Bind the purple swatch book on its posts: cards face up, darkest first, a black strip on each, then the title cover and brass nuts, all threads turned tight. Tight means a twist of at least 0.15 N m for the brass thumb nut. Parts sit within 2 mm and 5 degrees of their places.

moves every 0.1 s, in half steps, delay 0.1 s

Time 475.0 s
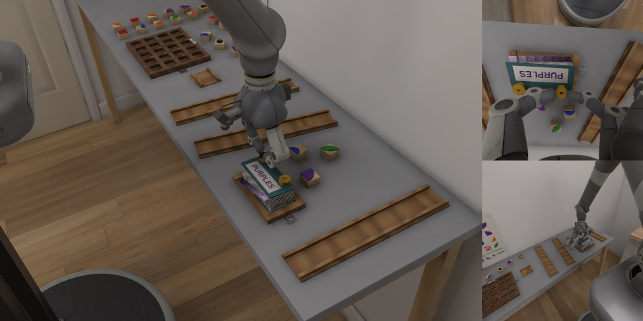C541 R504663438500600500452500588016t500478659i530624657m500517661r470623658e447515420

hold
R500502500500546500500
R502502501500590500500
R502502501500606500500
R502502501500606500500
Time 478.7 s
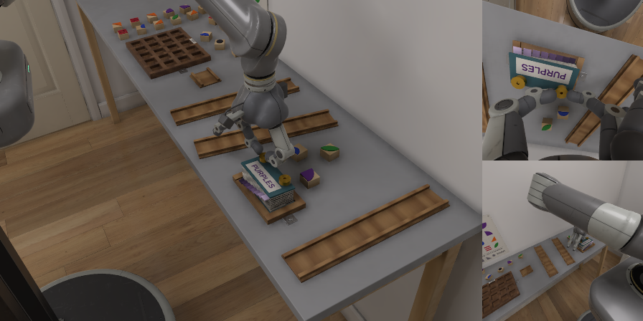C541 R504663438500600500437500578016t500478659i530624657m500517661r470623658e434549491

R500502500500500500500t500499500m500501500r500499500
R498502499499486502500t500498500m500502500r500499501
R498502499499448502500t500496500m500504500
R500500500500410500500t500495500m500505500
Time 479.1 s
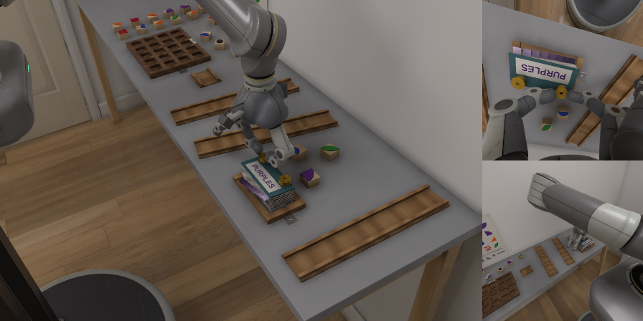C541 R503663438500600500425500567019t500476659i530624657m500518661r470623658e434547490

R501498498500394500500t500494499m500508499
R500498496500392500500t500498499m500506499r500501499
R502498497500392500500m500503499
R501498498502392501500
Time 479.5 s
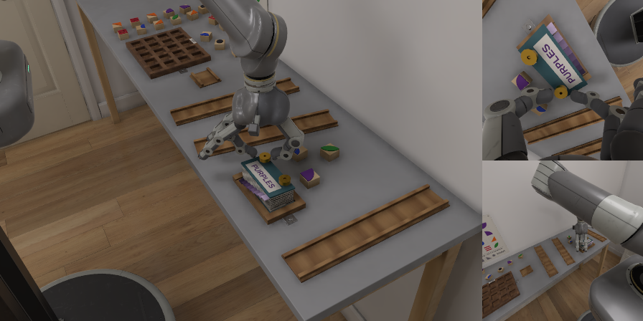C541 R503663438500600500400500501030t500472658i530624657m500525660r470624658e437536482

R500500500502390501500
R501500498500388500500
R501500498500386500500
R500498500500386500500
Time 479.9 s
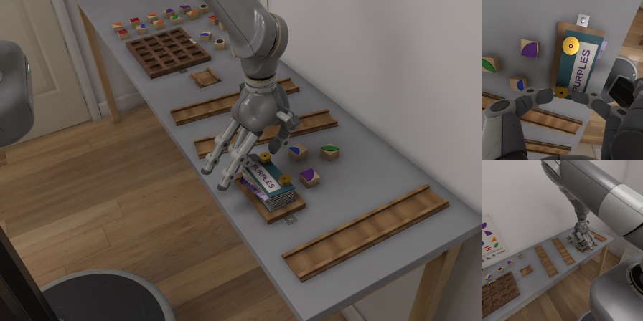C541 R504663437500600500434500425029t500472658i530624657m500525660r470624657e439527471

R500498500500388500500
R502500501500388500500
R503500499500386500500i500500501
R503500499502386501500
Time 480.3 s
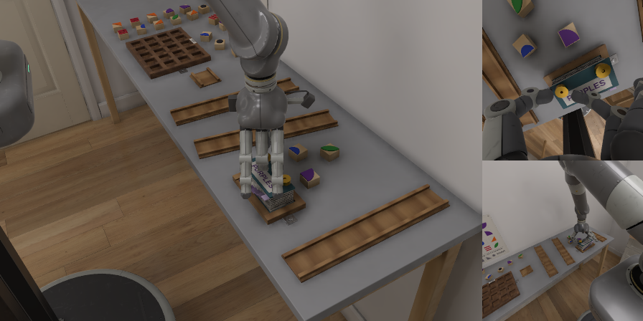C541 R504663437500600500516500401029t500472658i530624657m500525660r470624657e442521460

R500500500502386501500i500500501
R500500500500386500500
R499498502500388500500
R499500502500388500500i500501499
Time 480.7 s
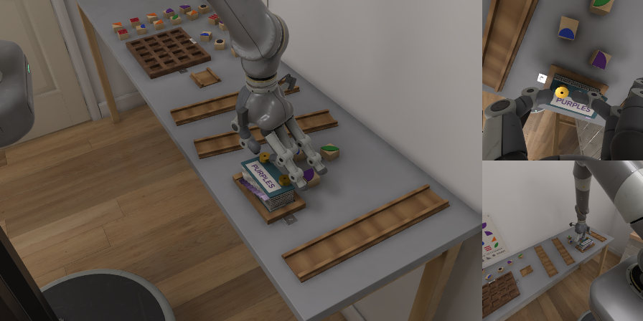C541 R504663438500600500591500459029t500472658i530623658m500525660r470624657e444516448

R502500501500388500500i500502498
R500500500499388502500e508494458
R500500500499386502500
R499500502502386501500
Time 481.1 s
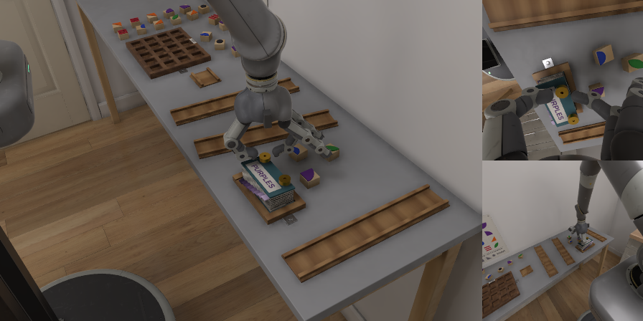C541 R504663438500600499594500534029t500472658i530623659m500525660r470624657e445515438

R499500502502388501500
R498500499500388500500
R500498500500422500500
R500498500500470500500i500503497
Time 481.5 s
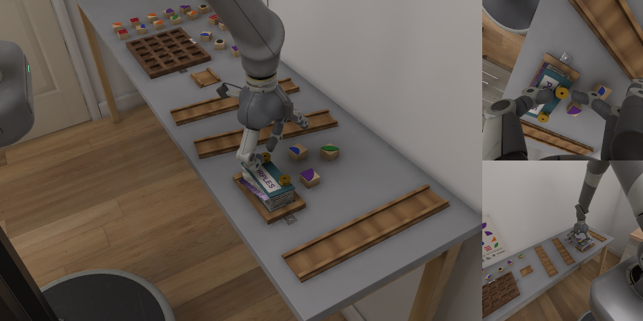C541 R504663438500600500538500593029t500472658i530623659m500525660r470624657e446514428

R499500502
hold
Rt500502500i500502498m500498500
R500500500500494500500t500505500m500495500
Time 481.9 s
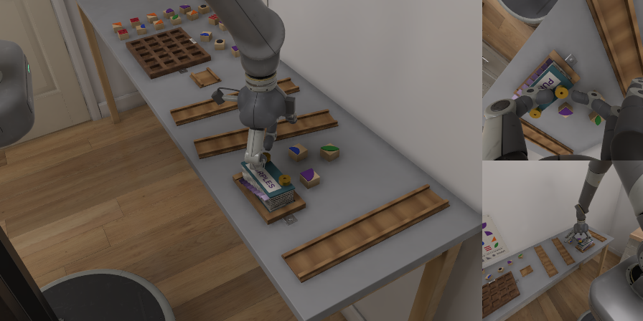C541 R504663438500600500532500595029t500472658i530622659m500525660r470624657e446514428

R500500500500484500500m500495500
R500500500500482500500t500504500m500495500
R498500499500484500500t500503500m500495500
R498500499500492500500t500503500m500495500
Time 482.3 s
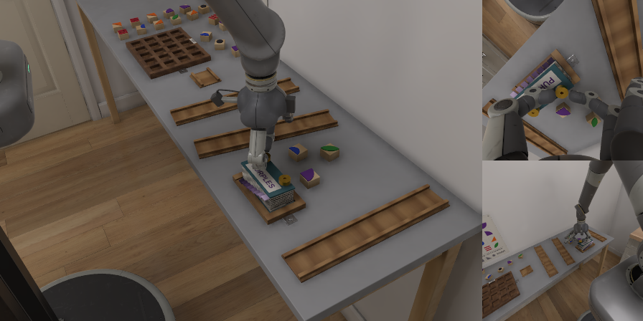C541 R504663438500600500521500598019t500477658i530622660m500520660r470624657e446514427

R500500500500504500500t500503500m500495500
R500500500500508500500t500499500m500498499
Rt500505497i500501499m500490494r500496503
Rt500510494i500497502m500482489r500493506
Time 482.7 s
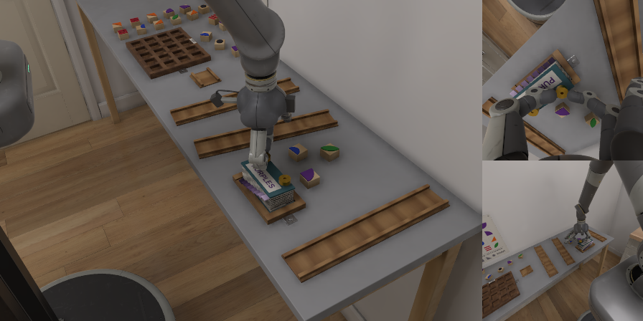C541 R504663438500600500523500597016t500478658i530622660m500518661r470624657e446514427

Rt500513492i500493505m500478486r500492506
Ri500504496r500503498
Ri500505496r500507494
Ri500505496r500508493
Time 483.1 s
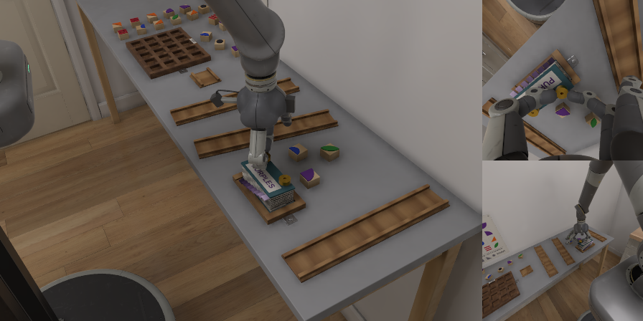C541 R504663438500600500523500597016t500478658i530614666m500518661r470621660e446514427

Ri500505496r500503497
Ri500505496r500505496
Ri500505496r500505496
Ri500505496
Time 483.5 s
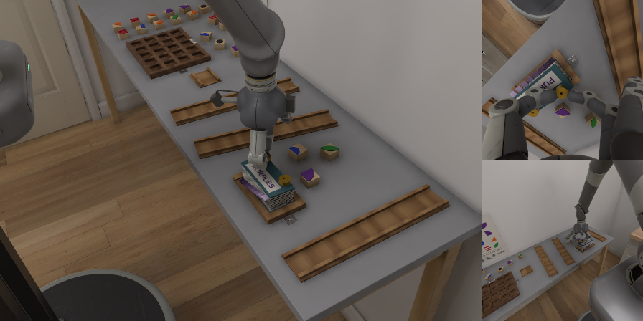C541 R504663438500600500523500597016t500478658i530619662m500518661r470625656e446514427

hold
hold
hold
R500500500500546500500
R501500498500592500500e495500541
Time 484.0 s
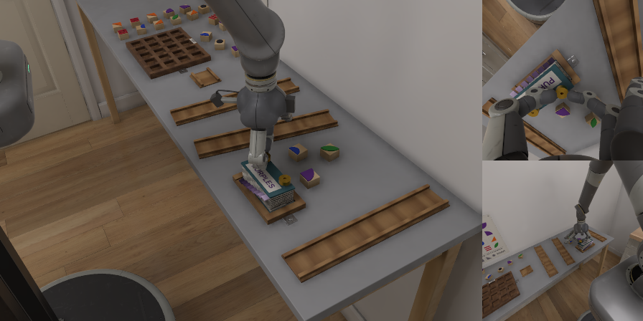C541 R504663438500600500536500593016t500478658i530621660m500518661r470627655e446514429

R501500498500606500500
R501500498500608500500
R499500497500608500500
R499500497500606500500
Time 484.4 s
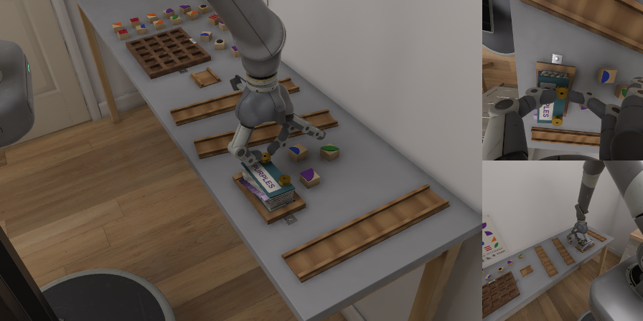C541 R504663438500600500593500537016t500478658i530621660m500518661r470627655e445515439

R499500497500606500500
R499500497500608500500
R498500499498606499500
R498500499498606499500
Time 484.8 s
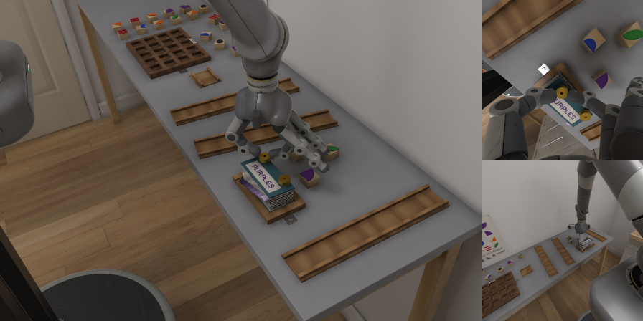C541 R504663438500600500590500457016t500478658i530621660m500518661r470627655e444517448

R498500499500606500500e490516554
R498500499500606500500
R498502499498608499500
R496502500498608499500
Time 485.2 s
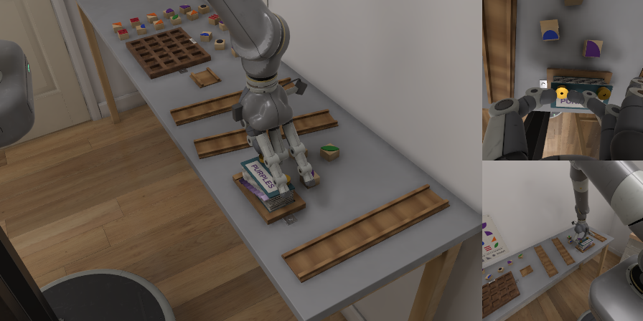C541 R504663437500600500529500404016t500478658i530621660m500518661r470627655e442521460

R496500500500606500500
R496500500500606500500
R497500501499606502500
R497500501499606502500
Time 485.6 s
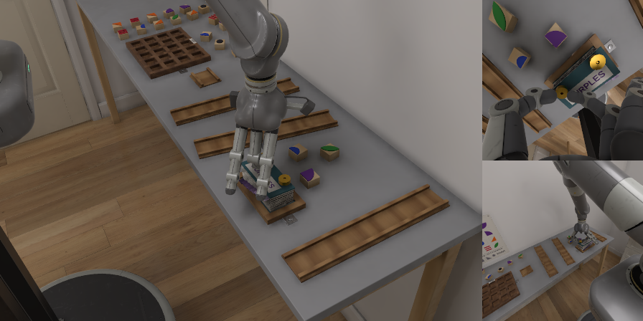C541 R504663437500600500449500414016t500478658i530621660m500518661r470627655e440527471

R497502501500606500500
R497500501498606499500
R496500502497606501500
R499500502500606500500
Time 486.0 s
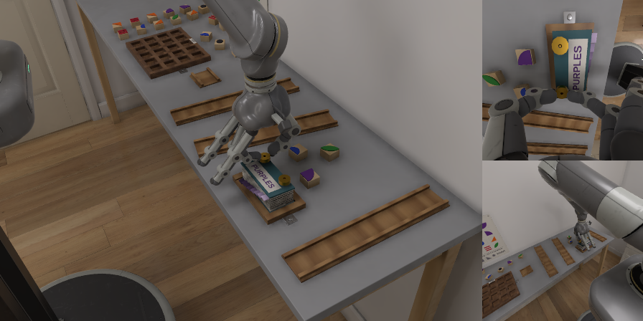C541 R504663437500600500402500479016t500478658i530621660m500518661r470627655e437535481

R499500502500606500500
R499500502500606500500
R501500503500608500500
R501500503500600500500
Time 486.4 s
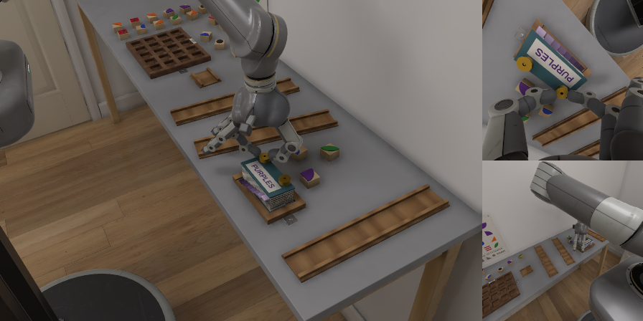C541 R504663438500600500418500558016t500478658i530621660m500518661r470627655e435545489

R499500502500560500500
R500500500500520500500
hold
hold
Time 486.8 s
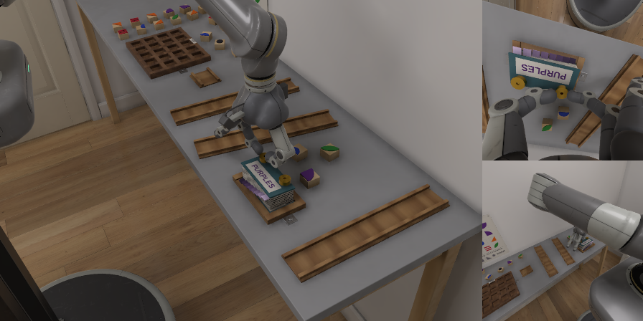C541 R504663438500600500437500578016t500478658i530621660m500517661r470627655e434549491

R500500500500504500500t500510494i500503497m500483490
R500500500500506500500t500503498i500501499m500494497
R500500500500500500500t500499500i500500501m500501500r500501500
R500500500500488500500t500498500i500501500m500502500
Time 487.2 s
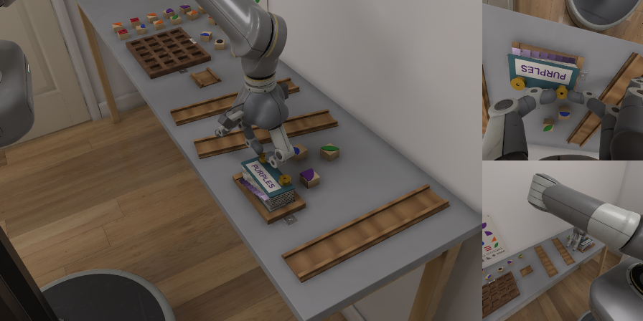C541 R504663438500600500438500579016t500478658i530621661m500517661r470627655e434549491

R498500499500450500500t500496500m500504500
R498500499499412502500t500495500i500500501m500505500
R499498497500394500500t500495500i500502498m500506500r500499501
R501498498500392500500t500498500i500502498r500498502
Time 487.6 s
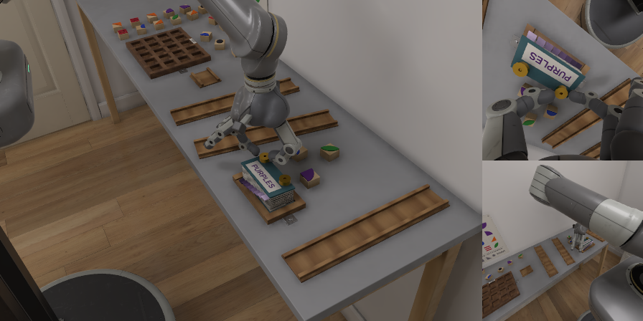C541 R503663438500600500403500523027t500473658i530621661m500523661r470627655e435541486

R501498498500390500500i500503498
R500500500500390500500
R498500499500388500500m500500499
R499498497500388500500
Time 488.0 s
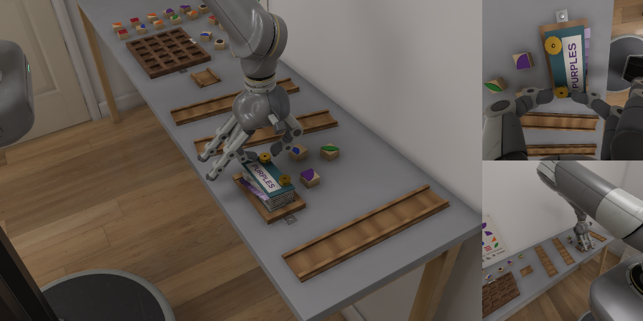C541 R503664437500600500413500450029t500473658i530623658m500525661r470625657e438531477

R501498498500388500500e513468457
R503500499499388502500i500501499
R502500501499388502500
R502498501502388501500
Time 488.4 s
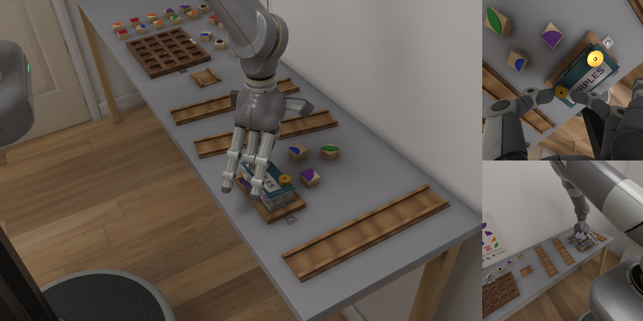C541 R504663437500600499482499402028t500473658i530624657m500525660r470625657e440524467

R501498498502388501500
R501500498500388500500
R500500500500388500500
R499500502500388500500
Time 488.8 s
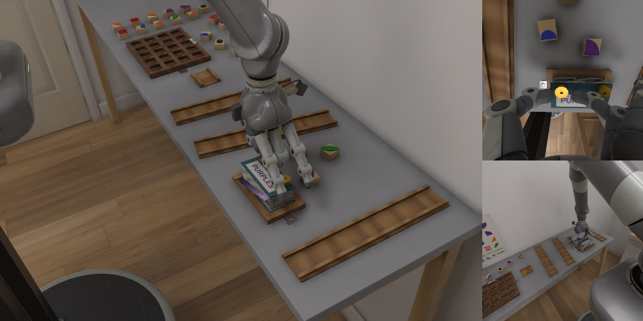C541 R504663437500600500564500423028t500473658i530625657m500525660r470625657e443519455

R500500500502388501500
R502500501502388501500
R502500501500388500500
R499498502500390500500
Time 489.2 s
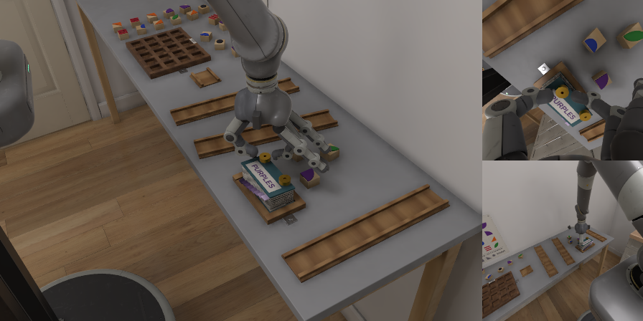C541 R504663438500600500600500499029t500473658i530625657m500525660r470625657e444516444

R499498502500390500500
R500500500500388500500
R498502499499388502500
R497500501499388502500
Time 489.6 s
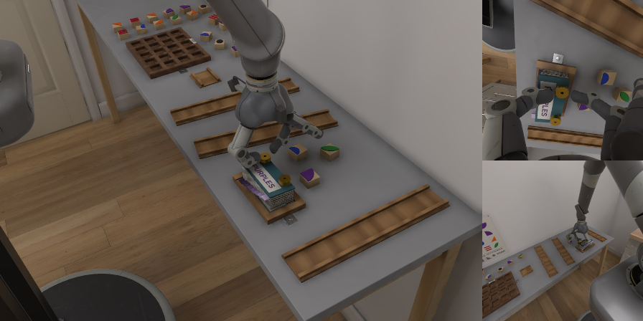C541 R504663438500600500566500575029t500473658i530625657m500525660r470625657e446514433

R499500502502388501500
R498500499502392501500
R498500499500428500500
R499500502500472500500
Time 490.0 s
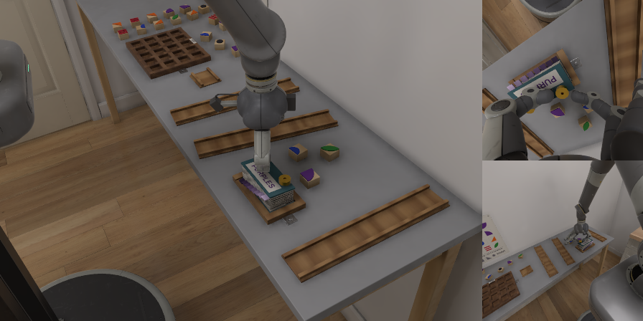C541 R504663438500600500497500600028t500473658i530625657m500525660r470625657e447515424

hold
R500500500
Rt500503500m500498500
R500500500500494500500t500505500m500495500
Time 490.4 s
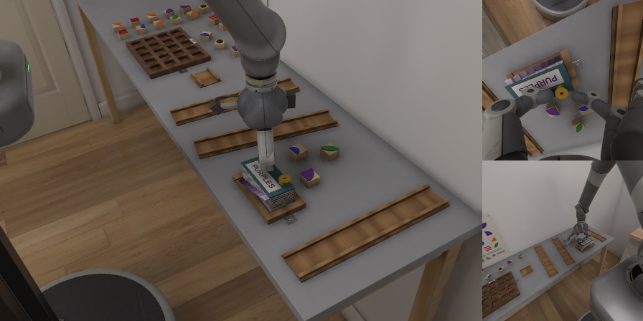C541 R504663438500600500495500600028t500473658i530625657m500524660r470625657e447515424

R500500500500484500500t500505500
R498500499500482500500t500504500m500495500
R498500499500486500500t500503500m500495500
R500500500t500503500m500495500
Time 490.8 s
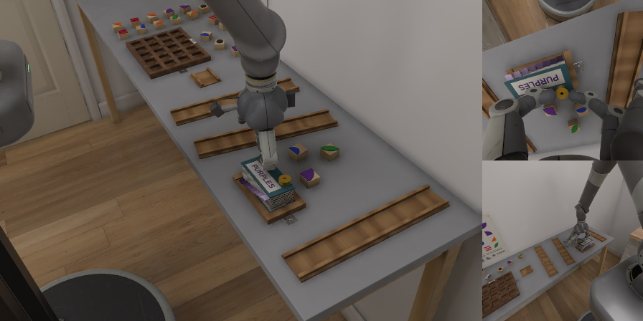C541 R504663438500600500483500599017t500478658i530625657m500518660r470625657e447515423

R500500500500504500500t500498500m500499500
R500500500500508500500t500503498i500498502m500494497r500498501
Rt500508495i500494505m500486492r500495504
Rt500513493i500493506m500478487r500493506
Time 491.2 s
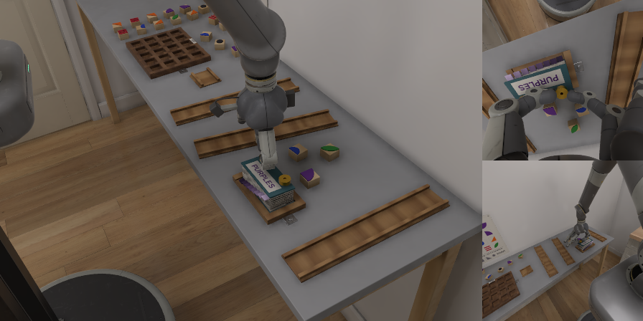C541 R504663438500600500486500599016t500478658i530623658m500518660r470622659e447515423

Ri500492506r500492506
Rt500515492i500505496m500477486r500504496
Ri500508493r500508493
Rm500477486r500508493
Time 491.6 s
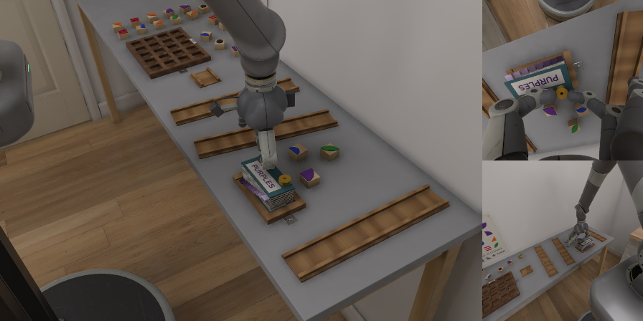C541 R504663438500600500486500599016t500478658i530624658m500518660r470624657e447515423

Rr500504497
Rt500514492
hold
hold
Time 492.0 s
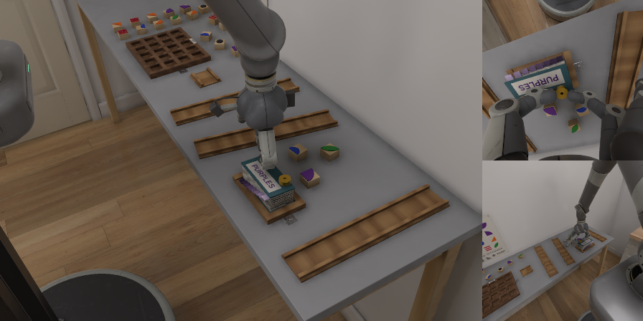C541 R504663438500600500486500599016t500478658i530626655m500518660r470626656e447515423

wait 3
R500500500500544500500e498498524
R500500500500590500500
R502500501500606500500
R500500500500606500500
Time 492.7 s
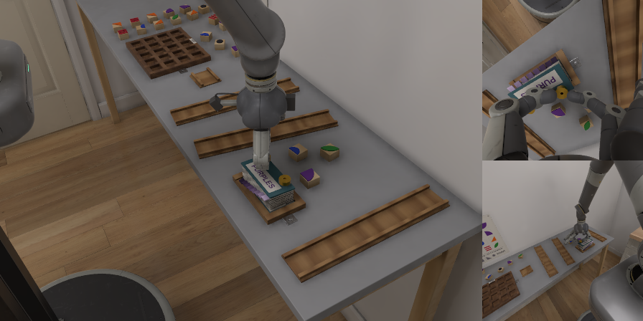C541 R504663438500600500539500592016t500478658i530626655m500518660r470626656e446514430

R500500500500606500500
R501500498500606500500
R501500498500606500500
R499500497498606499500
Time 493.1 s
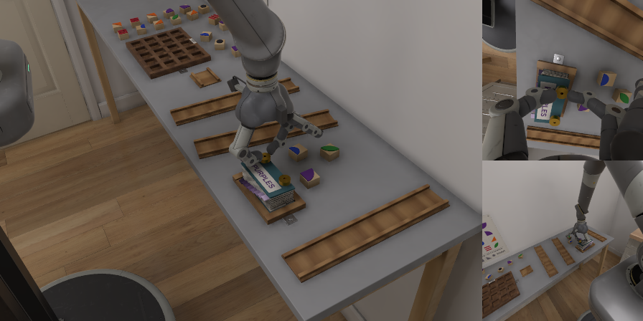C541 R504663438499600500590500543016t500478658i530626655m500518660r470626656e445515439

R499502497498606499500
R499502497500604500500e492512551
R499502497500604500500
R498502499498606499500
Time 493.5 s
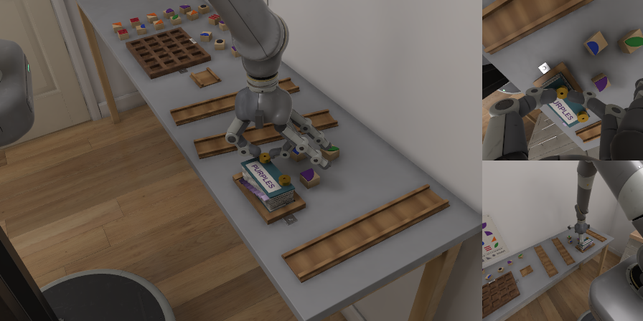C541 R504663438500600500589501455016t500478658i530626655m500518660r470626656e444517450

R497500498498606499500
R497500498500604500500
R497502498500606500500
R498502499500606500500
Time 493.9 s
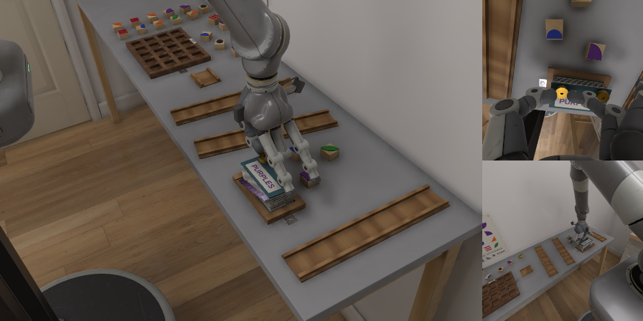C541 R504663437500600501537501407016t500478658i530626655m500518660r470626656e442521460

R496502500498604499500
R496502500497604501500
R496500500499606502500
R496502500500606500500
